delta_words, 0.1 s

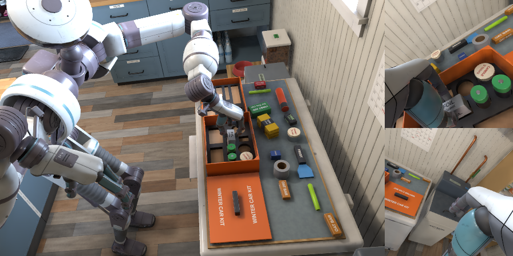R -299 600 427, 0 100 -1, 98 0 -19, 119, tips 21 -14 152, 30 130 154, 6 130 155. L 37 942 921, -5 100 -4, -100 -5 -4, 13, tips 22 -35 153, 23 -80 154, 9 -56 79. Base. Camera 1018, -9 69 72, 99 13 0

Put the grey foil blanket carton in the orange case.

R near 1t500500500i500500500 L left 4 down 7 near 3 tipaway 2 tipright 4 close 13t500492499i501508498m500500500 B500500500
